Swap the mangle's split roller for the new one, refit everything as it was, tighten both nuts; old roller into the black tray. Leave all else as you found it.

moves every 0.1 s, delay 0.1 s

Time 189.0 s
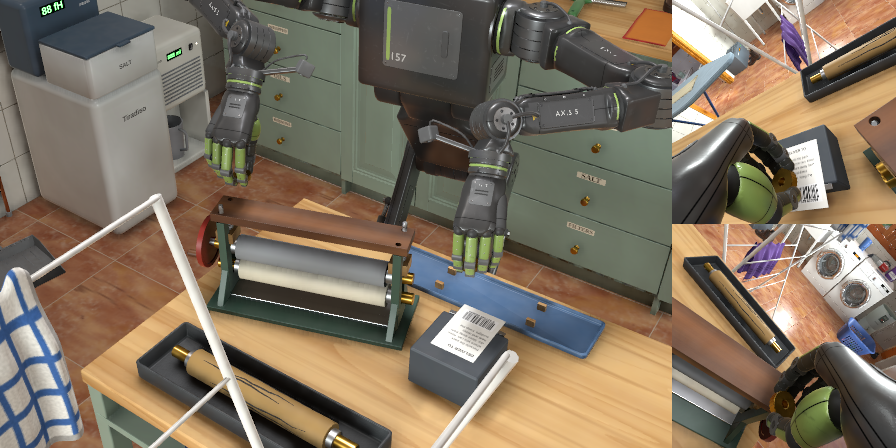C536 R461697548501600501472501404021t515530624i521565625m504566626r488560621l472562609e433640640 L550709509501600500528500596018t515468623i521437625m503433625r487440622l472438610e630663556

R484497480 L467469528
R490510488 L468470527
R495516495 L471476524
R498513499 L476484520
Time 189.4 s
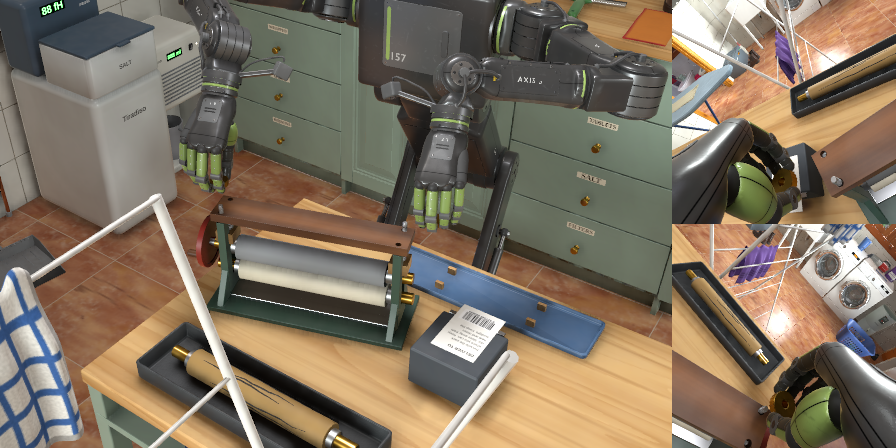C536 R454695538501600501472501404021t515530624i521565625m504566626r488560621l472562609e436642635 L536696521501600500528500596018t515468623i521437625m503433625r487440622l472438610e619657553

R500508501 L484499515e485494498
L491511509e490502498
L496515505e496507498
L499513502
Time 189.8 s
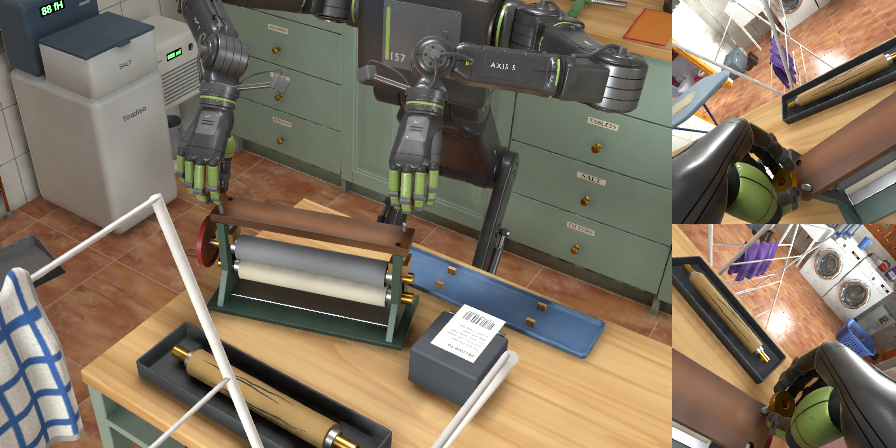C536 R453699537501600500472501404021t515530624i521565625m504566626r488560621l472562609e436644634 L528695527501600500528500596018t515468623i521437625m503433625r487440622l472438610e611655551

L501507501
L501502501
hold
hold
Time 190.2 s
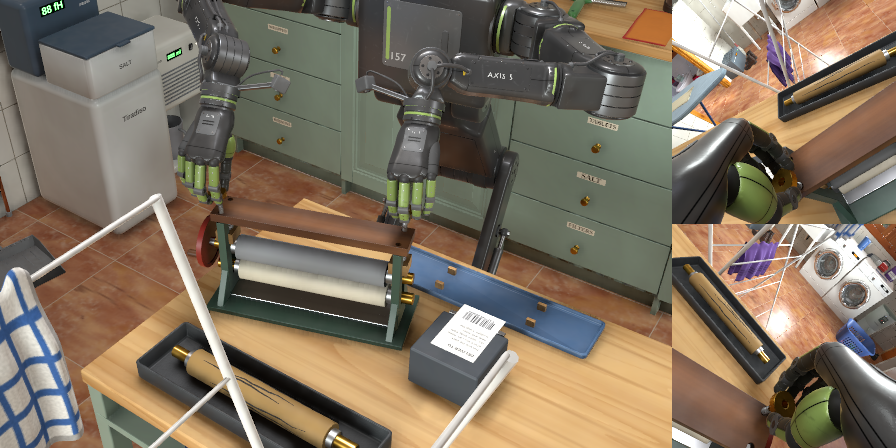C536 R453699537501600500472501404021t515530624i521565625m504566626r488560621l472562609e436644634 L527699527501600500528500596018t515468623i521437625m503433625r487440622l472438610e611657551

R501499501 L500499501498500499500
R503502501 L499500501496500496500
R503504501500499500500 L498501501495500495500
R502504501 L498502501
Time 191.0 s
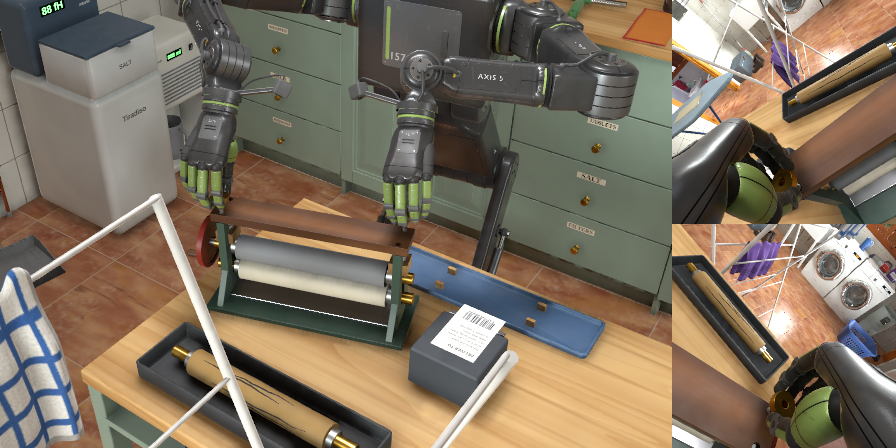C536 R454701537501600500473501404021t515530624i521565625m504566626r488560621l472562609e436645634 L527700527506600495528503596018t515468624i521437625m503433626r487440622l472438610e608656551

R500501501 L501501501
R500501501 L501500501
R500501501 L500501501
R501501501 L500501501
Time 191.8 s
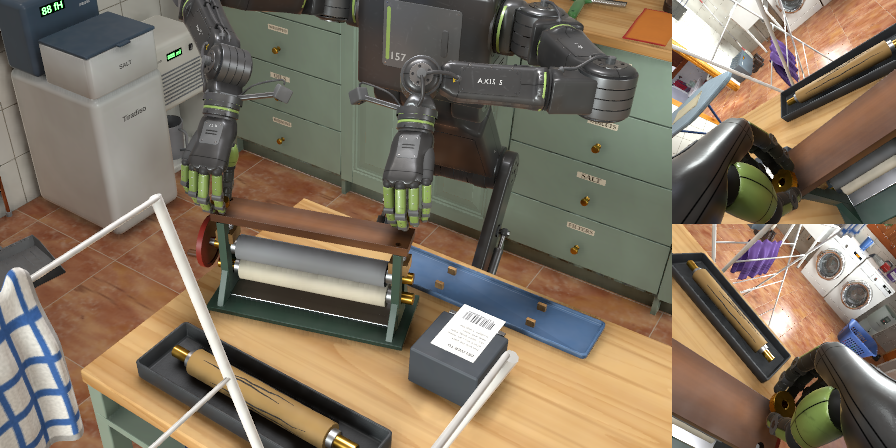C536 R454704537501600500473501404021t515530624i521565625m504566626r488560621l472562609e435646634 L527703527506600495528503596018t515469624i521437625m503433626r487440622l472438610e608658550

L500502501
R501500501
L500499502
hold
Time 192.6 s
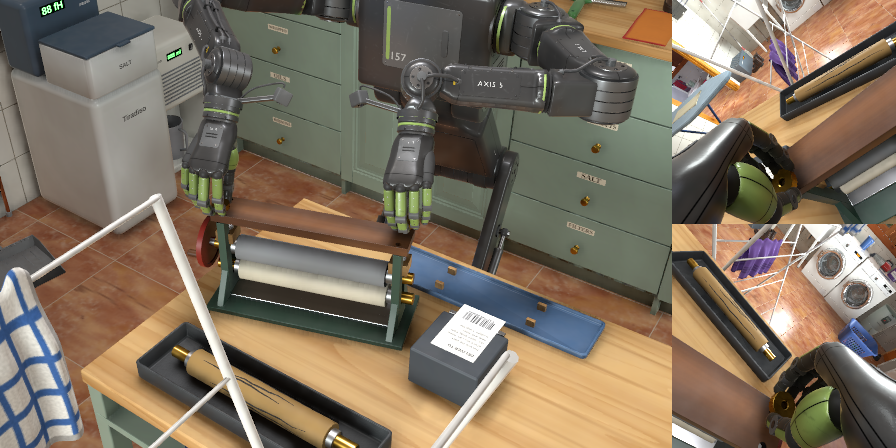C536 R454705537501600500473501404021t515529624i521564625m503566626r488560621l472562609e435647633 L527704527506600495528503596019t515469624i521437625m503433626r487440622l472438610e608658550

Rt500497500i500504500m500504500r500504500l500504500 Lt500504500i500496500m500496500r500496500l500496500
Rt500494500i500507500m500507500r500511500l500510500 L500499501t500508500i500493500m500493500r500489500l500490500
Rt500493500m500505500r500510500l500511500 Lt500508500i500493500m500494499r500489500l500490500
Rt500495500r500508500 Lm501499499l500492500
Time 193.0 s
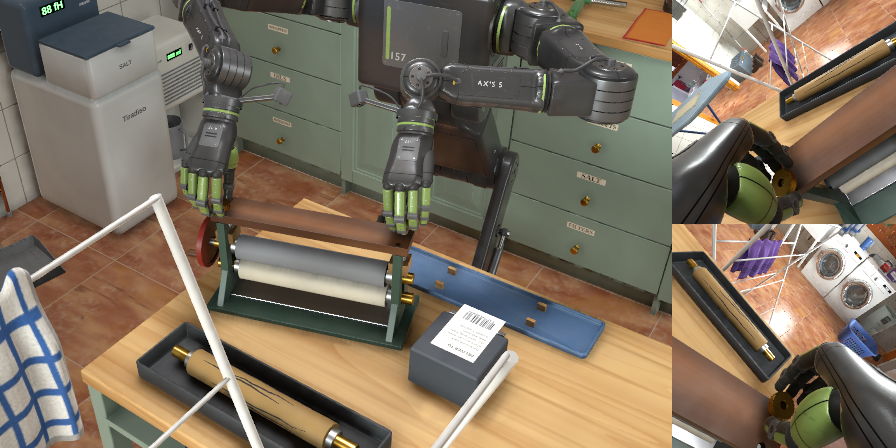C536 R454704537501600500473501404034t515523624i521571626m503572626r488570621l473571609e435647633 L527704527506600495528503596034t515476624i521430625m503426626r487430622l472429610e608658550

Rt500498500
hold
Lm500501500
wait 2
R503499497 L505499496501500501500
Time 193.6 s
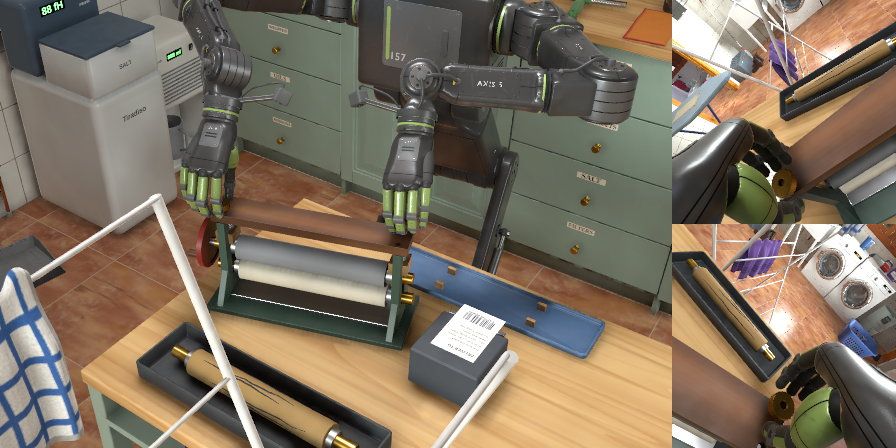C536 R454704537501600500473501404037t515521624i521572626m503573626r488573621l473575609e435647633 L527704527506600495528503596036t515479624i521428625m504427625r487427622l472425610e608658550

R510499488e512497484 L515499485504500504500
R519498487500501501500e514496483 L523499484505500506500
R529497501e508494492 L521499503
R522498515e499494504 L507499521
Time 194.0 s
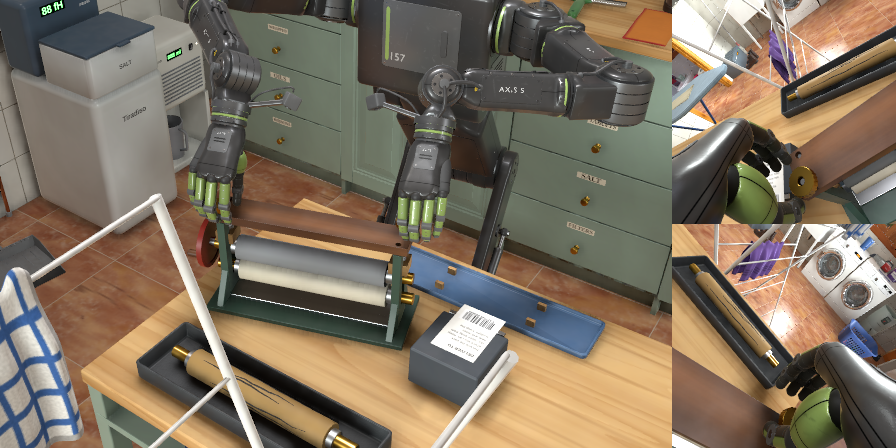C536 R459704533501600501472501404037t515521624i521572626m503573626r488573621l473575609e439646629 L533704522500600500528500596037t515480624i521428625m504427625r487427622l472425610e616660552

R494498520e491497514 L484498523
R468500518 L465498517
R456501516 L455499515e458496494
R460503509m500498499r499495500 L463499507i501506500e466495497
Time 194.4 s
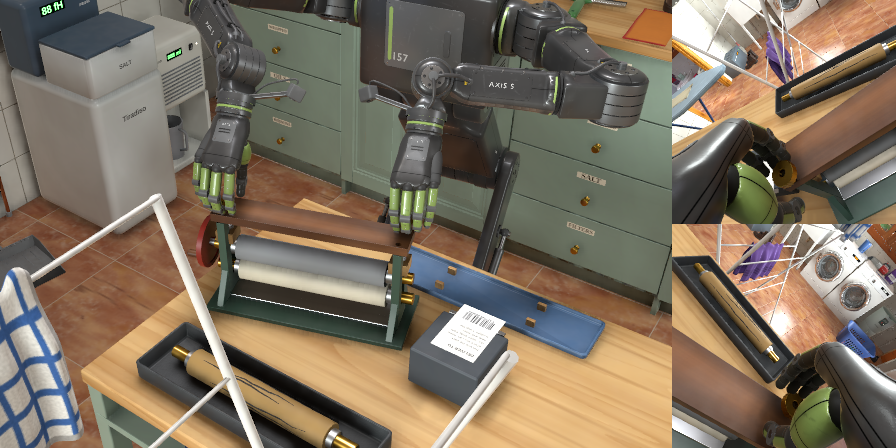C536 R456704539500600500473500404039t515521624i521572626m504577626r488575621l473575609e436644634 L526704529500600500528500596040t515479624i521426625m503423626r487427622l472425610e612659551

R474501493m500495499r500499500 L487498489i500501500m500504499
R497499479500500500500 L515499475m500501500
R528497476t500501500m500499500 L538500474
R545498486e517494479 L545500487
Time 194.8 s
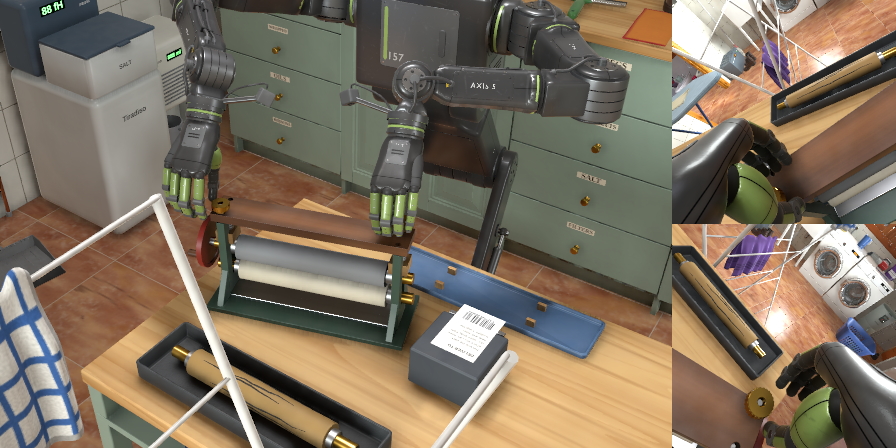C536 R448704535501600500472500404037t515520624i521573626m504572625r488573621l473575609e435647634 L523704524501600500528500596036t515479624i521428625m504428625r487427622l472425610e606659550

R547498503m500501500e510490491 L534499508
R527499515t505506500e500492504 L512499520t495494500
R493500520t501501500 L483499522t499498500
R467500519 L464499517
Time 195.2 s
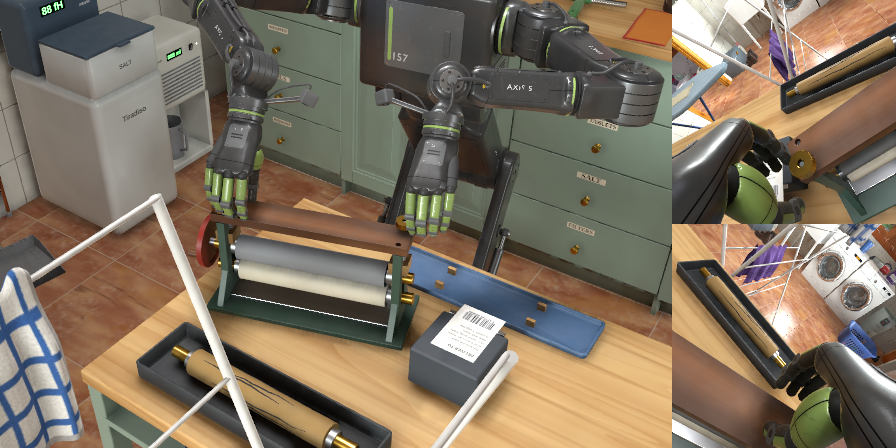C536 R464704537500600500472500404036t515522625i521573626m504573625r488573621l473575609e439644630 L534704527500600500528500596036t515479624i521427625m504428625r487427622l472425610e618660552

R456500516 L454499515e458496494
R460501509r499495500 L463499508i501505500e465495497
R475500493m500496499r500499500 L488498490i500501500
R498499479 L516499474
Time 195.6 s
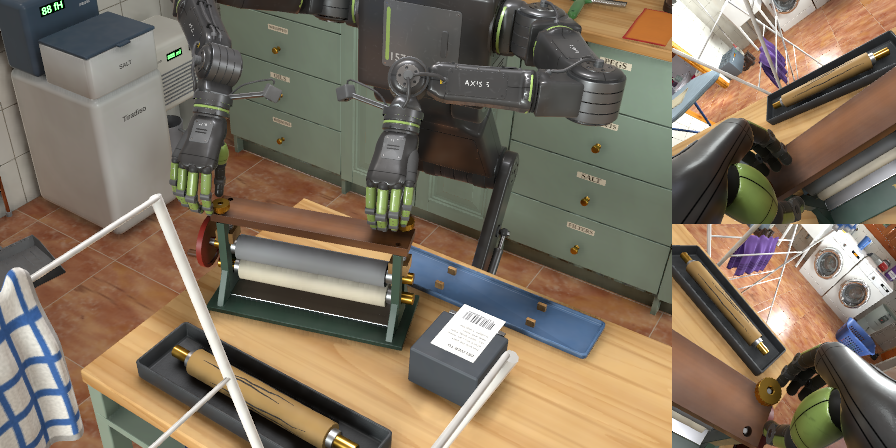C536 R447705540501600500472500404037t515521625i521573626m504573625r487573622l473575609e433646637 L518704530501600500528500596036t515478624i521428625m504427625r487427622l472425610e604658550

R528498476e518498474 L539499473
R545499486e517493479 L545500487
R547498503e509492492 L534500508
R528499515t505506500e500493504 L512500520t494494499
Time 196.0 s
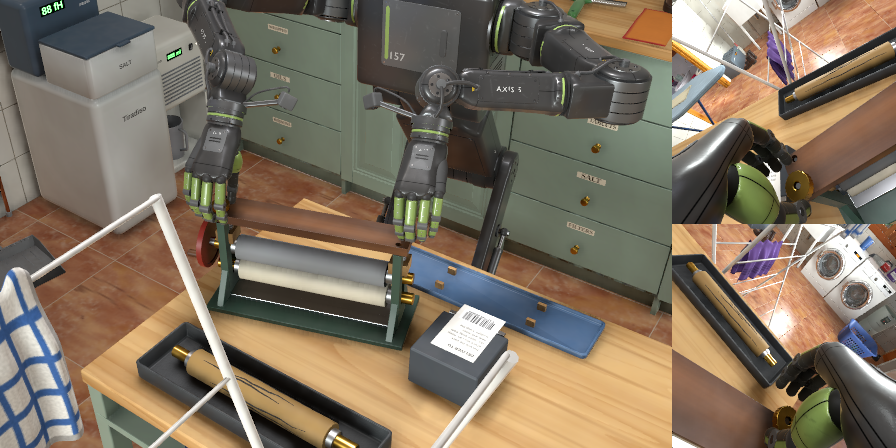C536 R461705534500600500472501404038t514520625i521573626m504572625r488573621l473575609e439645629 L534704524500600500528500596037t516480624i521428625m504428625r487427622l472425610e618660552

R494499519t501502500e490498515 L483499522t499498500
R467499518e485503520 L464498518
R456500516e484506522 L455498515t501500500
R461501510r499496500e490506513 L464499508
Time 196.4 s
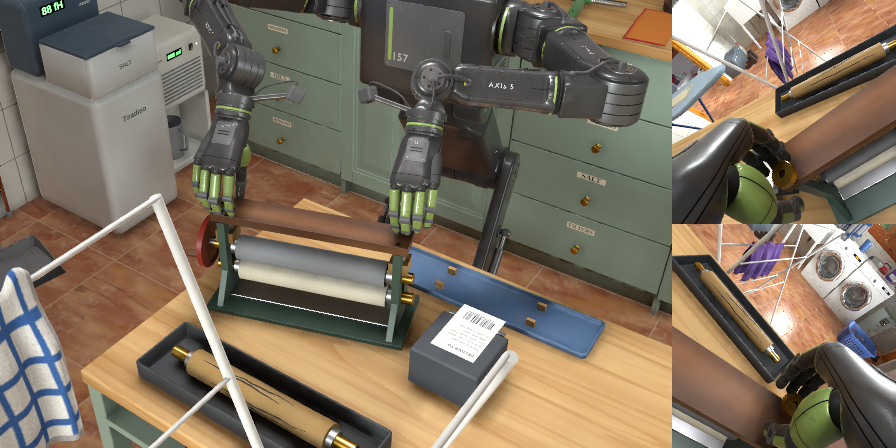C536 R456704539500600500473500404038t515521625i521573626m505576626r488575622l473575609e436644634 L526704529500600500528500596038t514478624i521426626m503424626r487427622l472425610e612659551

R475500493 L488498490
R498498479 L516499474
R528498476 L538500473
R545498486 L544500487
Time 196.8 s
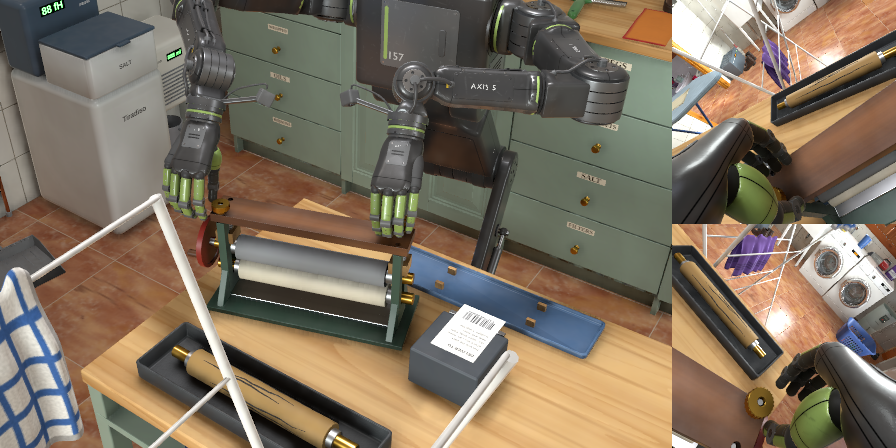C536 R448705535501600500472501404037t515521625i521573626m504572625r487573622l473575609e435647634 L523704524501600500528500596036t515478624i521428625m504428625r487427622l472425610e606659550

R547498503e510490492 L534499509t495499500
R528499515t506506499 L513500520t492494499e510496503
R495499519t501501500 L484499522t498498500e483494497
R467499518 L464498517
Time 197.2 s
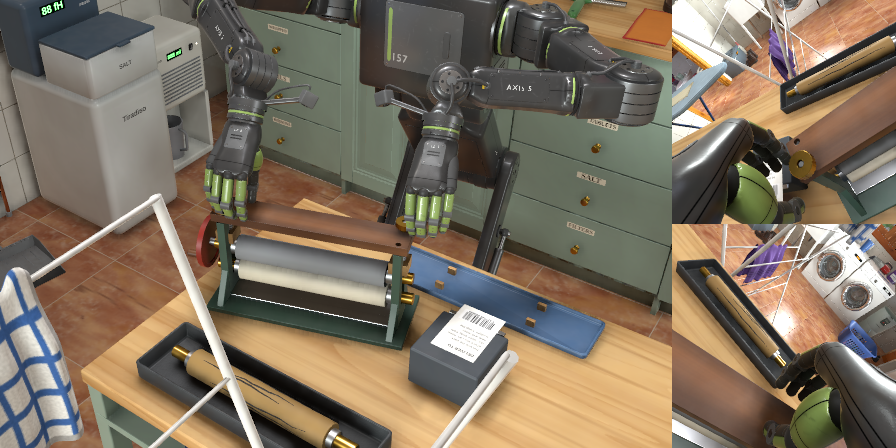C536 R463705537500600500472500404036t516522624i521573626m504572625r487573622l473575609e439644630 L534705527500600500528500596036t514479624i521427625m504428625r487427622l472425610e618660552

R456500516 L454498515t501500500
R460502510r500495499 L463500508i501505500
R475500493r500499499 L488499490i500501500
R498498479i499497499 L516498474
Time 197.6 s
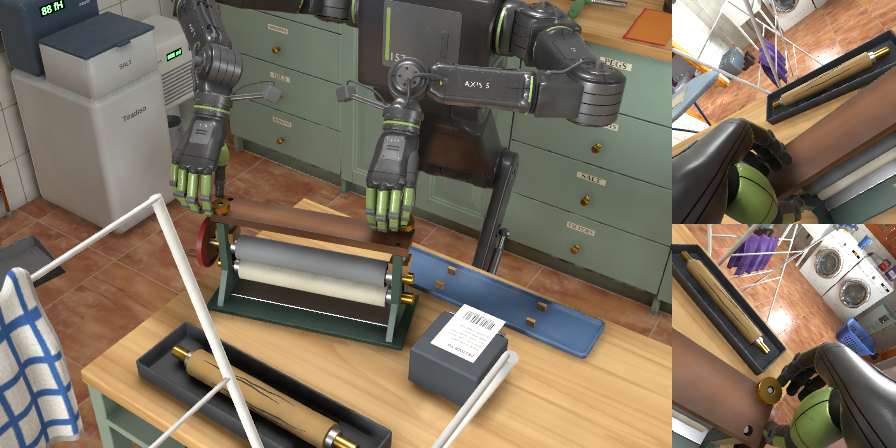C536 R447705540501600500472500404037t515521625i521574626m504572625r487572622l473575609e433646637 L518704530501600500528500596036t515478624i521428626m504427625r487427622l472425610e604659550

R528498476i500499500r500501500e519497473 L539499473
R540498483 L543500482
R528498492 L528500492
R509499496t506508499 Lt492492499
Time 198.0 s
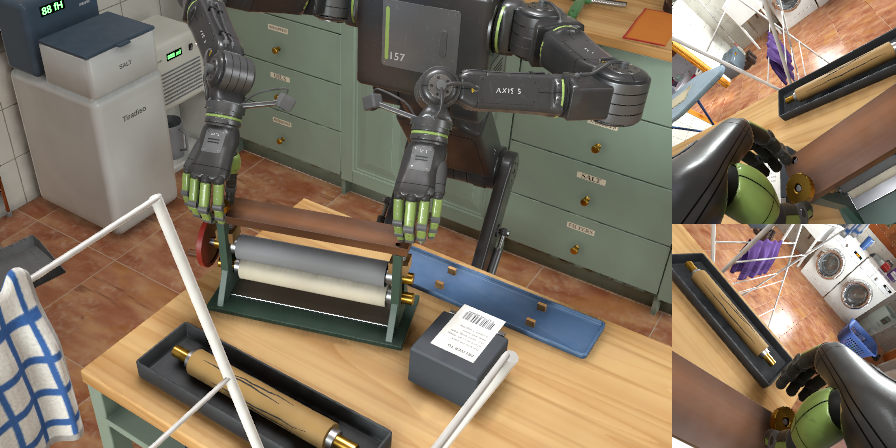C536 R457705532501600500472501404040t513518625i521572626m504572625r487573621l473575609e439645629 L532704521500600500528500596041t518484625i521428625m504428625r487427622l472425610e614660551

Rt501502499 Lt498497500
Lt500499500
Rt499499500
R500497503
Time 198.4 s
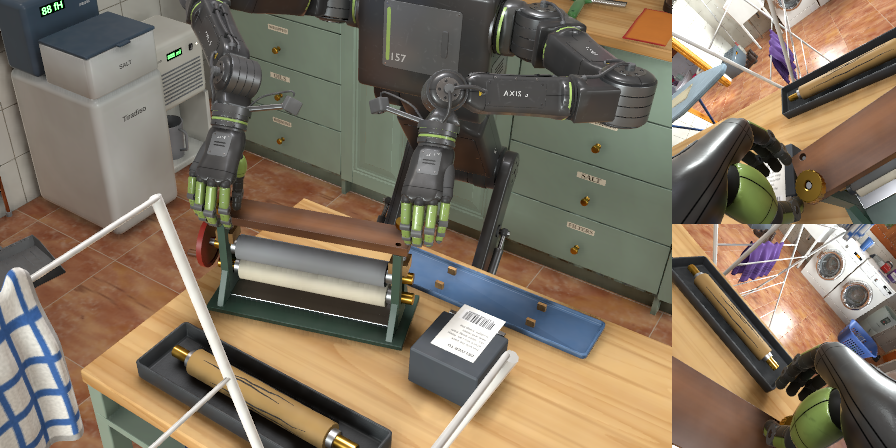C536 R457705531501600500472501404036t515521624i521572626m504572625r487573621l473575609e440645628 L532704520500600500528500596036t514478624i521428625m504428625r487427622l472425610e617661552

R501497503 L501498502
L501498502
R500498502
hold
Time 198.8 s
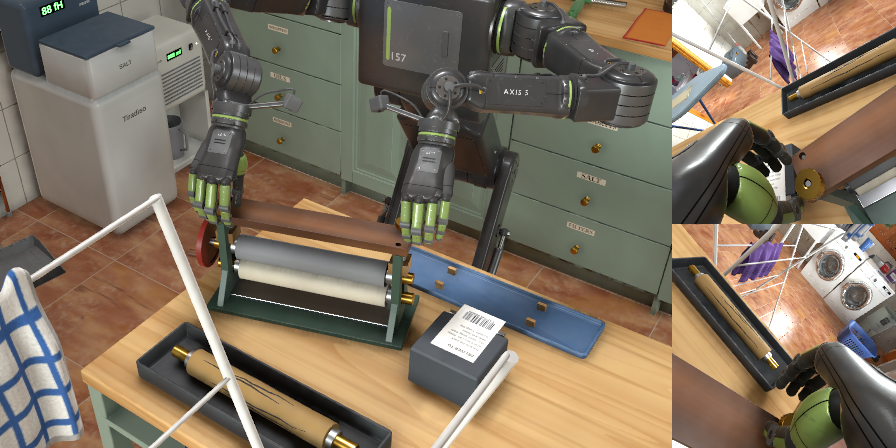C536 R458705532500600500472500404037t515521624i521572626m504572625r487573621l473575609e440645628 L533704521500600500528500596036t515478624i521428625m504428625r487427622l472425610e616660552

hold
R514499510 L505499514e503498501
R524499519 L506499526e507495502
R505499521 L492498525
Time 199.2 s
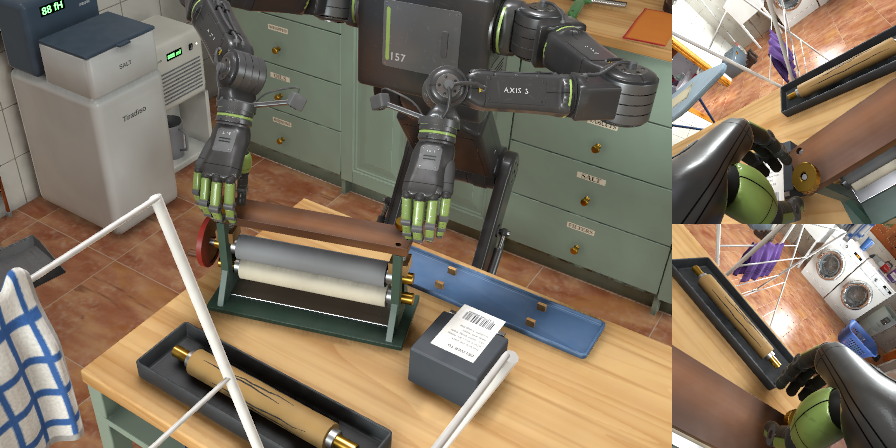C536 R463704536501600500472500404036t515521624i521572626m504572625r487573621l473575609e439643630 L534704526500600500528500596036t515478624i521428625m504428625r487427622l472425610e618659552

R477499518 L472499518
R459500515e485504520 L457499515
R456503513r499495500 L457500512i501508499
R466503499r500498500 L478499496m501506499
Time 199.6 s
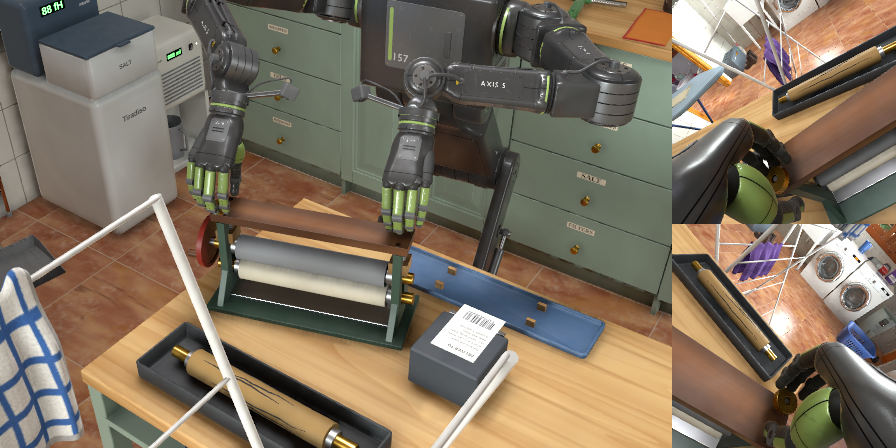C536 R453704540500600500473500404040t515521624i522575626m505576626r488574622l473575609e435644636 L523704530500600500528500596037t515478624i521427625m504425626r487424622l472425610e608658550

R487501483 L506499478i501500500
R520498476 L533499472i500499500
R543498481e519495475 L546500481
R547498498r500501500e513490487 L538500502m500499500
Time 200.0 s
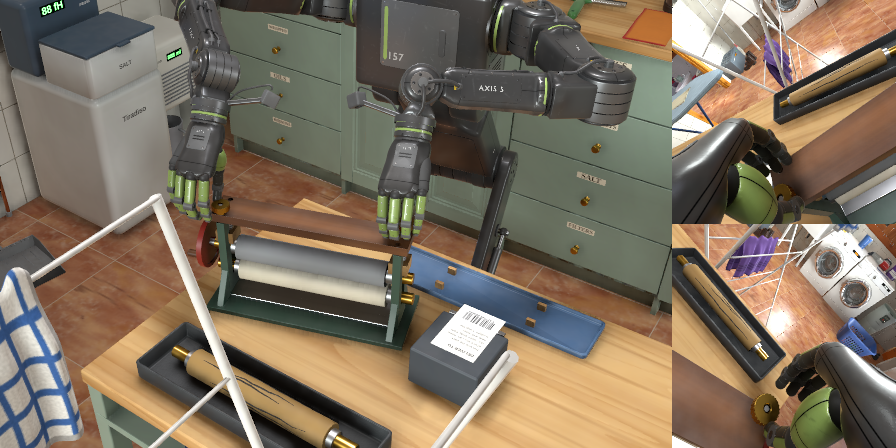C536 R454705534501600501472501404042t510516624i521572626m504572625r488572622l473575609e438645630 L529704523500600500529500596040t520483625i521428625m504428625r487427622l472425610e613660551

R536498512t505506500e504490500 L520500518
R503500519 L490499524
R473500519t501501500 L468498519e469496494
R458501516 L456499515e458495494
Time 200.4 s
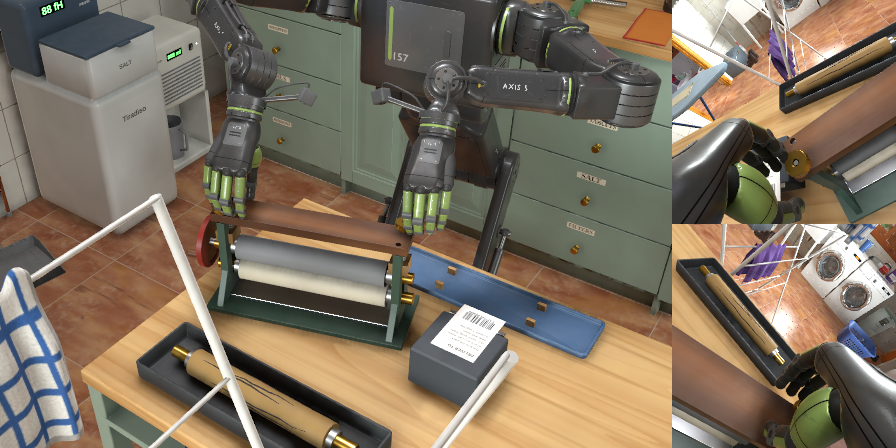C536 R460704538500600499473499404036t515522624i521572626m504572625r488576622l473575609e437643633 L530704529500600499527501596040t515479624i520421626m504426626r487427622l472425610e613659551

R457503513r499496500 L458499512i501508500e462497496
R470503499 L480499495i500502500m501506499e482500499
R489499483r500499500 L506498478m500502500
R520498476 L533499473
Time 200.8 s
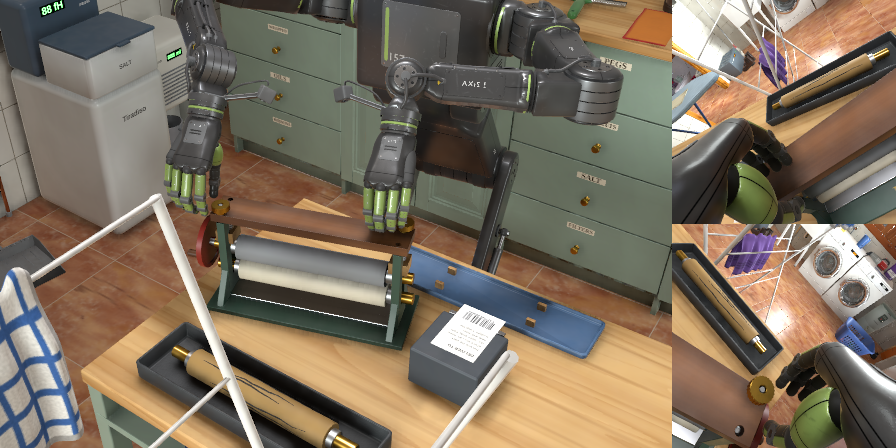C536 R446705539501600500472500404036t515522624i521573626m504572625r487572622l473575609e434645637 L519704528501600500528500596035t515478624i521428625m504428625r487427622l472425610e603658550

R542497481r500501500e518494476 L546499481
R547498498e512490487 L537500502
R536498512t505506500e504488500 L520500518
R503501520t501502500 L491500524
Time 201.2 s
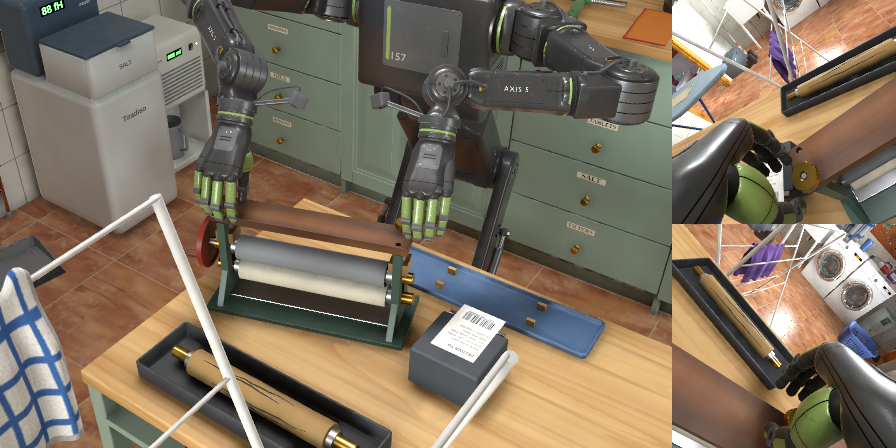C536 R462705534500600500472500404037t515521624i521572626m504572625r487573622l473575609e440644629 L534704525500600500528500596036t515479624i521428625m504428625r487427622l472425610e617659552

R473499519 L468498519
R458500516 L455498515
R457502513r499496499 L456499512i502508499
R468502499r500498500 L479499496i501503500
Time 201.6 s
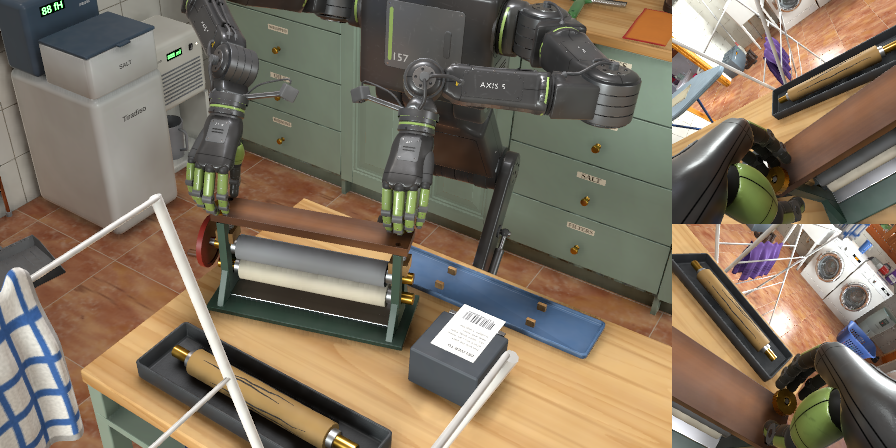C536 R453704540500600500473500404039t515522624i522575626m505575626r487574622l473575609e435643635 L523704530500600500527500596038t515479624i521427625m503425626r487424622l472425610e608659550

R486499485500500500500t500499500i499497499m500499500r500501500l500501500 L505498480500500500500t500501500i500499500m500500499r501502500l500499500
R511498486500494501500m500501500r500501500 L525498483500494501500e517498502
R524499498500489501500e502501496 L530500496500489501500m500499500
R519499505500485500500e498500502 L520500505500485500500
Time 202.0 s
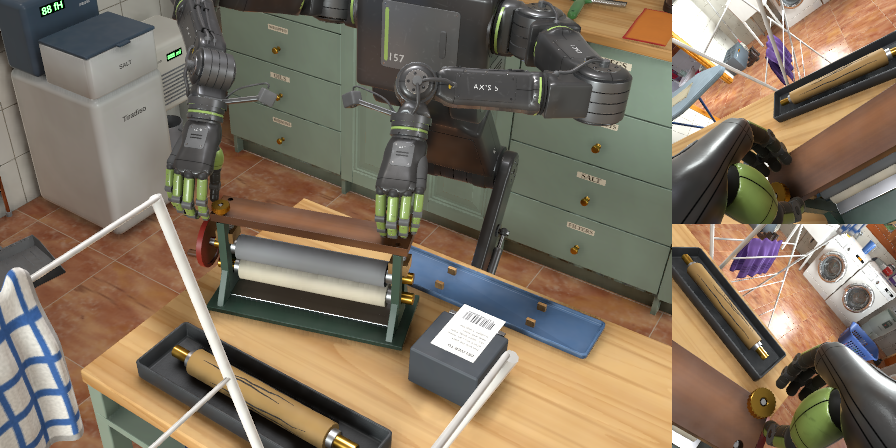C536 R451705537500600501480501402037t515521624i521573625m504573625r487574621l473576609e435646634 L527705526500600500520500598038t515479624i521427625m504427625r488427622l472424610e609658551

R505499505499482500500t500506500i500495500m500494500r500494500l500494500 L505499505500482500500t500494500i500506500m500505500r500507500l500504500
R499503504500481500500t500511500i500489500m500488500r500488500l500488500 L497501504500481500500t500496500i500504500m500503500r500505500l500506500
R498501502500482499500t500505500i500494500m500495500r500495500l500495500 L497500502499482500500t501492498i500504499r500505500l500506500
R499499501500489499500t500506498i500498499m500500499r500497500l500497500 L500499501500489499500t502483496i500508498m500504499r500504500l500505500
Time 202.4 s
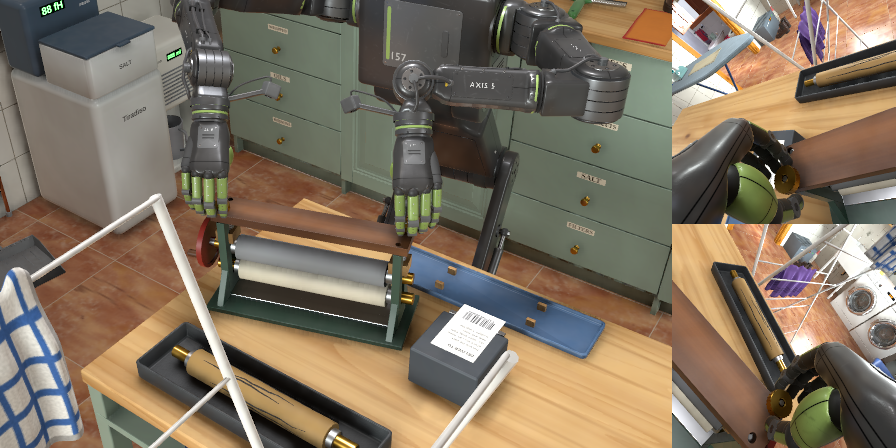C536 R453705537500600500504500400024t515528624i521568626m504566626r487565622l472567609e434648636 L528705527500600500496500600030t515475624i521431625m504430625r488432622l472429610e605658550

R501499502500496500500t501514495i499494497m500500498 L501498501500496500500t502475492i500513497m500507498
Rt502524491i499488496m500496498 Lt501481494i500511497
Rt501515495i499490497m500498499 Li499512497m501507498r500502500l500503500
Rt501514496i500488497m500496499r500498500l500499500 Lt501482494i499513497m501508498
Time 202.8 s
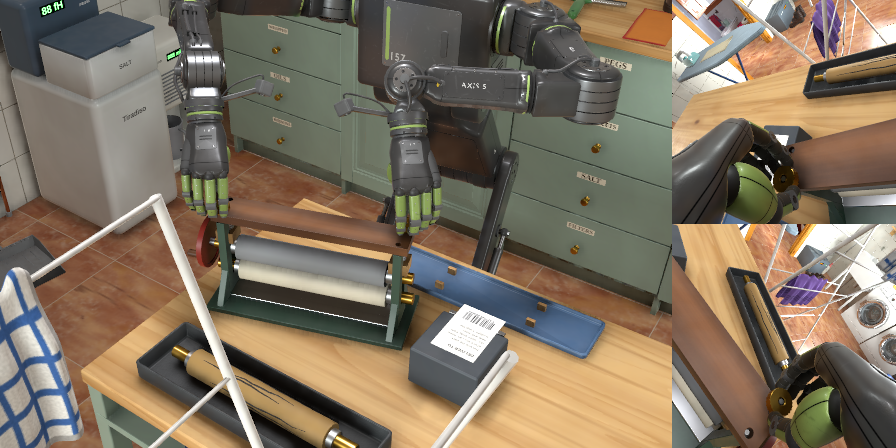C536 R453705538500600500511500401022t515531623i521568625m504566624r487563622l473566609e433651636 L528705527500600500490500599020t516468623i521433625m504432625r488437622l472435610e602658550

Lm501509498r500502500
Rl500498500 Lt501480493i499514496r500502500l500502500
R501498501t501516495r500499500
R502498500t502519494i499487497m500496499 L502499500
Rt502523492i499485496m500495499 L503499500
Ri499484496
Rt503524491i500483495m501494498r500499500l500499500 Lt501477491i499515495m500509497
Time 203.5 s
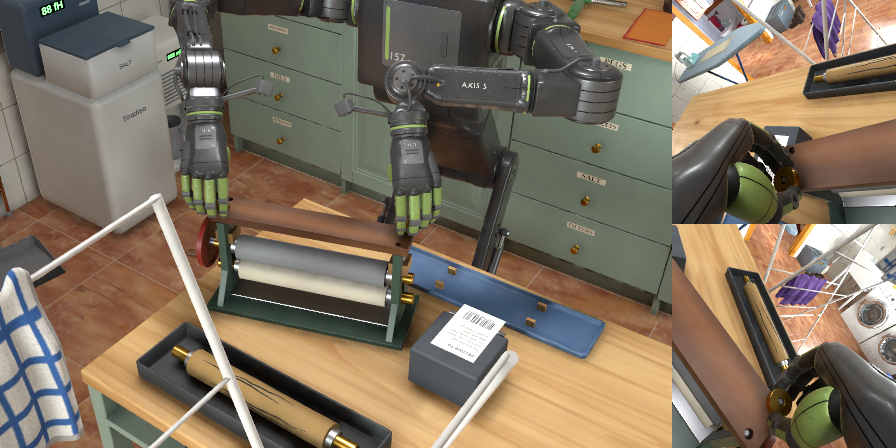C536 R452705538500600500511500401021t515531624i522567625m504565624r487562622l473564609e433651636 L528705526500600500490500599020t516468623i521434625m504432626r488438622l472436610e603658550

hold
R502499500
R502499500500502500500 L502499500500502499500
R502498500500508500500 L502499500500509499500
R502498500500513500500 L502499501500515500500
R502498500500515501500 L502499501500517501500
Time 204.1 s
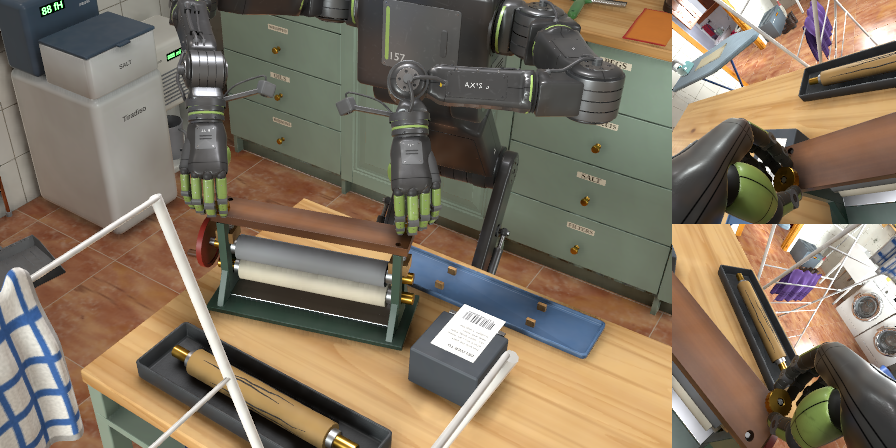C536 R453705538501600500503500400020t514531624i522567625m504565624r487562622l473564609e433650636 L528705527501600500499500600020t518468623i520434625m504433625r488438622l472436610e604658550

R502498500500515501500e506489496 L502499500500518500500
R501498500500515500500 L502499500500518500500t496477491i500516495
R501498500500514500500t507525491i498485496m500493498 L501499501500516500500
R500498500500510500500 L501499501500511500500
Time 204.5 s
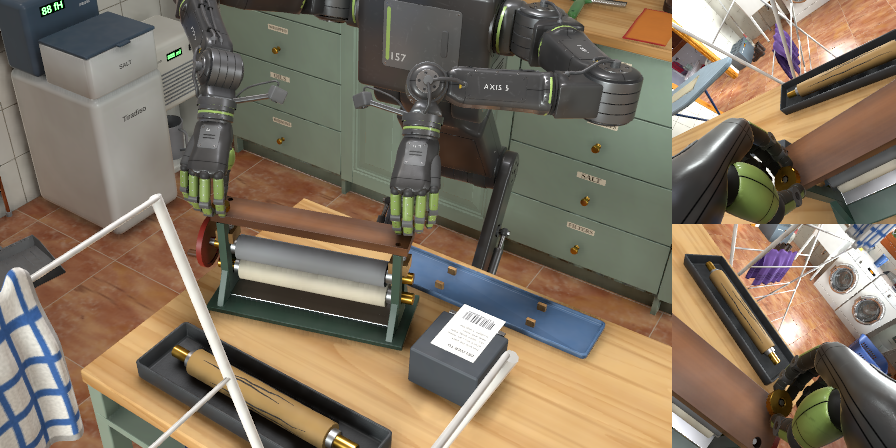C536 R453705537500600500479500402020t510531623i522566625m504565625r487562622l473564609e435645634 L528705527501600499526500596019t521468623i520433625m503434625r488438622l472436610e612660551

R500498500500507500500t510525491i498486496 L501499501500508500500t492477491
R500498500500506500500 L501499500500507500500
R500498501500506501500 L501499500501506500500
R500498501500506501500t511526490m500493497 L501499500500506501500t491478491
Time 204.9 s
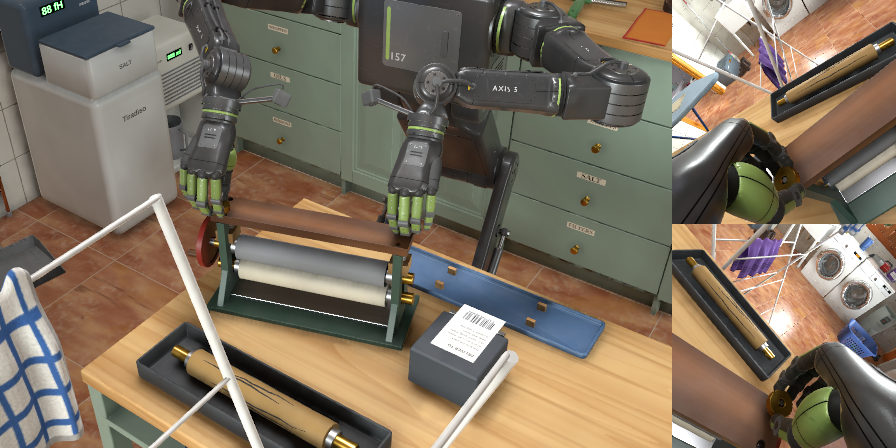C536 R453705537501600500472500404020t511531623i522566625m504565625r487562622l473564609e436644634 L528705527501600500535500594019t521467623i521433625m503434625r488438622l472436610e614660551

R500498500500506500500 L501499500500506501500
R500498500500505500500 L501499500500506500500t489478491
R500498500500505500500t512526490 L501499500500506500500
R501499501500499500500 L501499501500499500500
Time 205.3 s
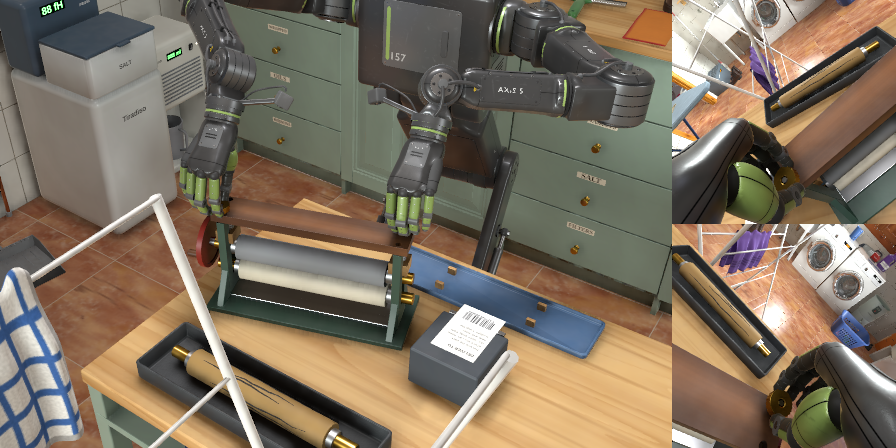C536 R453705537501600500465500406020t511531623i522566625m504565624r487562622l473564609e437644633 L528705527500600500542500591018t521467623i521434625m502434625r488438622l472436610e616661551

Lt488478491m502508497
hold
L501499500
Lt488478491
R501499500500502500500 Lt494486495i500509497m501506498
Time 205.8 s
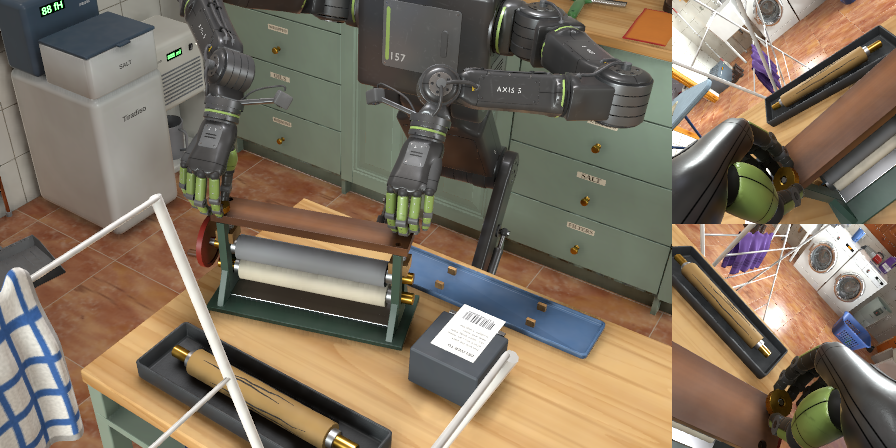C536 R453705538501600500467500406020t513531624i522566625m504565624r487562622l473564609e437644633 L528705527501600500540500592018t520467623i521434625m502433625r488438622l472436610e615661551

R501499500500507500500t512526490i498485495 Lt498496499i500502500m500501500
R501499500500512500500 Lt500501500i500498500m500498500r500498500l500498500
R501499500500514500500 Lt499503500i499496500m500496500r500496500l500496500
R501499500500515500500 Lt498508500i500493500m500493500r500491500l500491500
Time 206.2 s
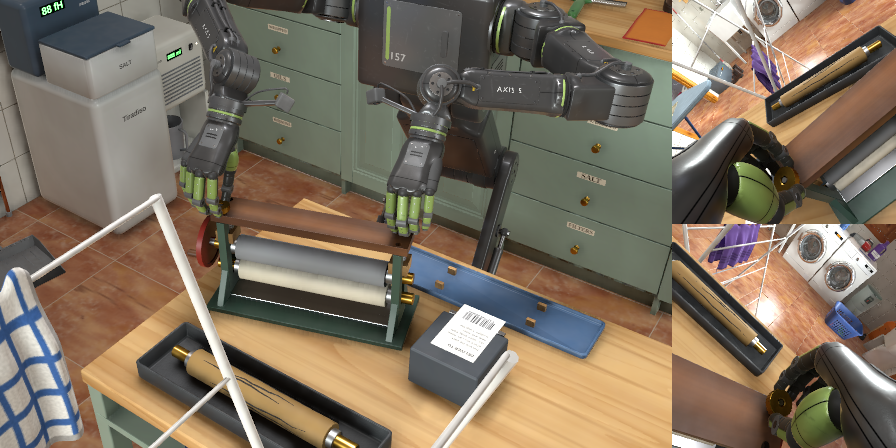C536 R453705537501600500454500411020t513530624i521566625m504565624r487562622l473564609e438643631 L528705527500600500540500591023t521469623i521432625m502431626r488436622l472434610e615661551

R501498500500515500500 Lt495514500i500489500m501490499r500488500l500488500
R501498500500513501500 Lt495514500i500494500m502494499r500489500l500489499
Rt513526490 Lt496508501m502498500
R501498500500503500500 Lt498502500
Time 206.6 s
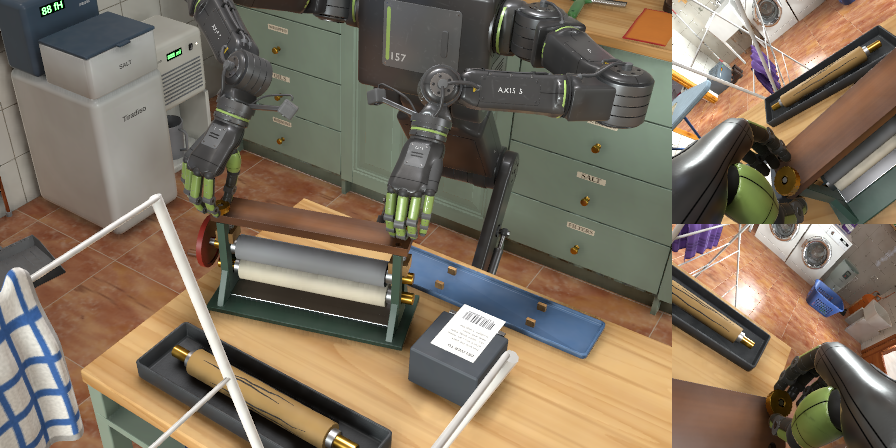C536 R453705537500600500441500419020t512531624i521566625m504565624r487562622l473564609e440642629 L528705527501600500541500591045t516483624i521423625m503423625r488424622l472422609e615661551

R500499501500499500500 Lt499499500
Rt515526490 Lt500499500
hold
hold
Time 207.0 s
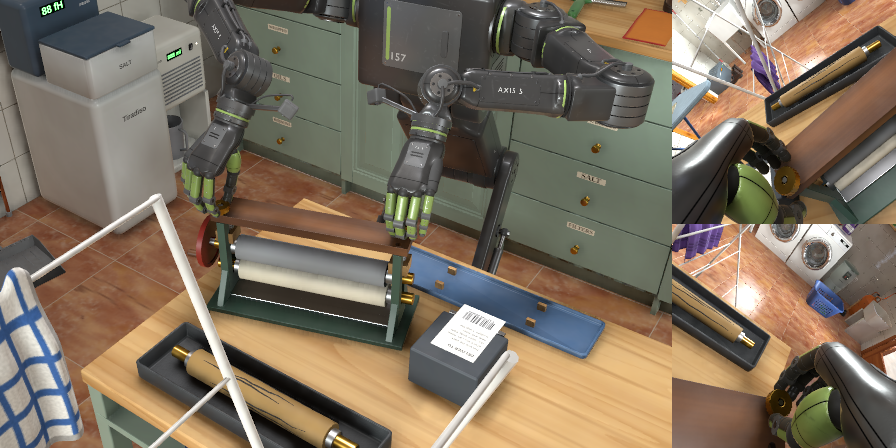C536 R453705538500600500442500418020t513531624i521566625m504565624r487562622l473564609e440642629 L528705527500600500541500591045t515483624i521424625m504423625r488423622l472421609e615661551

hold
Rt508514496i499492498m500497499 L501494501
Rt499500500i500499500m500500501 L501488501
Rt500498500i500502500m500502500r500502500l500502500 L503480503
R501498501t501496500i500504500m500504500r500505500l500505500 L506475506500501500500t500506500i500494500m500494500r500494500l501494500
R501494501t503489500i500511500m500511500r500514500l500514500 L513474514500503500500t500513500i500487500m500487500r500487500l501491501
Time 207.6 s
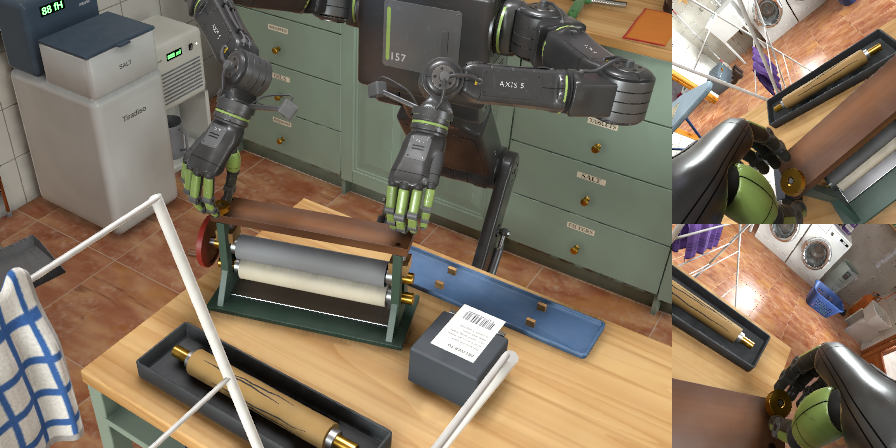C536 R453705537500600500442500418023t511528624i522567626m504565625r487562622l473564609e440642629 L529700527500600500541500591045t515483624i521424625m504423625r488423622l472421609e616659552

R501488502t503487500 L521477523500504500500
R501480505500499500500t502492500i500505499r500509500l500509500 L527477528500505500500
R502474510500498500500t501496500i499502499m500504500r500505500l500505500 L529477530501506500500l500497499e528492511
R503474520500495500500t500488500i499512500m500513500r500514500l500511500 L527478529501506500500e527491512
